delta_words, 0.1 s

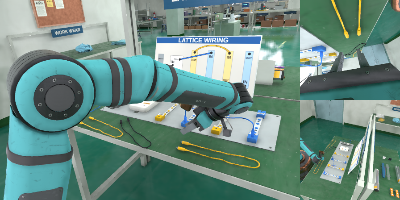R 104 430 721, -66 65 38, -50 0 -87, 39. Camera 503, -3 39 92, 100 9 0

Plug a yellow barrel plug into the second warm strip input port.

R right 1 down 27 tipnear 1 tipright 1
